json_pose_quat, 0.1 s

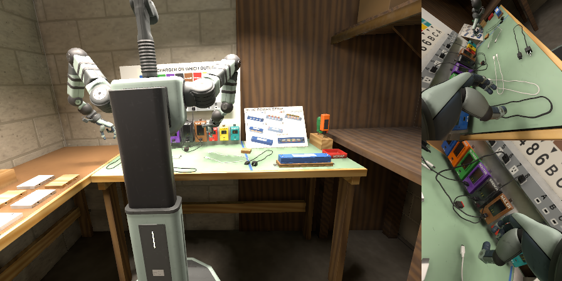R 455 -191 133, 25 11 -96, 90 34 28, 14, tips 14 21 91, 14 58 91, 5 37 62, -9 34 55. L 331 388 173, 1 -1 -100, -42 91 -1, 38, tips 13 -14 104, 20 -65 105, 6 -65 105, -8 -34 55. Base. Camera -858 -275 447, 97 5 -25, 4 -100 -5
{"right": {"position": [0.455, -0.191, 0.133], "rotation": [0.076, 0.561, 0.816, 0.117], "gripper": 0.014, "thumb": [0.014, 0.021, 0.091], "index": [0.014, 0.058, 0.091], "middle": [0.005, 0.037, 0.062], "ring": [-0.009, 0.034, 0.055]}, "left": {"position": [0.331, 0.388, 0.173], "rotation": [0.002, -0.213, 0.977, -0.004], "gripper": 0.038, "thumb": [0.013, -0.014, 0.104], "index": [0.020, -0.065, 0.105], "middle": [0.006, -0.065, 0.105], "ring": [-0.008, -0.034, 0.055]}, "base": [0.000, 0.000, 0.000]}

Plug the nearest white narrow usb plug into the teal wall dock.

{"right": {"position": [0.459, -0.201, 0.128], "rotation": [0.070, 0.562, 0.816, 0.119], "index": [0.014, 0.057, 0.091]}, "left": {"position": [0.336, 0.378, 0.175], "rotation": [0.001, -0.212, 0.977, 0.002], "gripper": 0.039}, "base": [0.001, -0.002, -0.001]}
